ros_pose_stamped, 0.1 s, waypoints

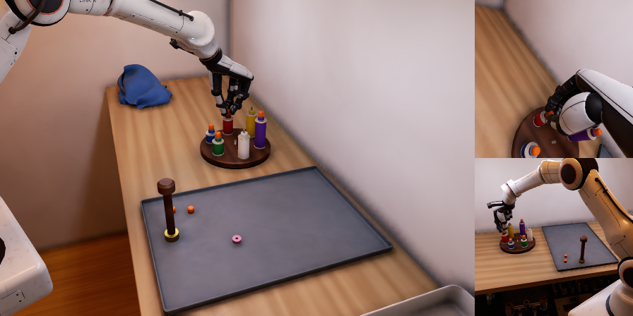R 833 134 111, -1 0 -100, 100 1 -1, 2, tips 20 54 177, 35 78 178, 8 77 177, -14 61 79, -31 59 72. Base. Camera 112 -676 603, 58 62 -53, 73 -68 1
pose: {position: {x: 0.8329, y: 0.1337, z: 0.1110}, orientation: {x: -0.703, y: -0.711, z: 0.006, w: 0.003}}
gripper: {position: 0.0023}
thumb: {thumb_x: 0.0205, thumb_y: 0.0538, thumb_z: 0.1766}
index: {index_x: 0.0348, index_y: 0.0779, index_z: 0.1778}
middle: {middle_x: 0.0076, middle_y: 0.0769, middle_z: 0.1769}
ring: {ring_x: -0.0142, ring_y: 0.0609, ring_z: 0.0793}
little: {little_x: -0.0310, little_y: 0.0591, little_z: 0.0722}
base: {forward: 0.0000, left: 0.0000, turn_left: 0.000}

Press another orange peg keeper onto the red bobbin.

pose: {position: {x: 0.8336, y: 0.1336, z: 0.1134}, orientation: {x: -0.707, y: -0.707, z: 0.007, w: 0.004}}
gripper: {position: 0.0035}
thumb: {thumb_x: 0.0203, thumb_y: 0.0534, thumb_z: 0.1765}
index: {index_x: 0.0349, index_y: 0.0789, index_z: 0.1780}
middle: {middle_x: 0.0081, middle_y: 0.0785, middle_z: 0.1769}
ring: {ring_x: -0.0146, ring_y: 0.0615, ring_z: 0.0795}
little: {little_x: -0.0304, little_y: 0.0591, little_z: 0.0723}
base: {forward: 0.0001, left: 0.0002, turn_left: 0.000}
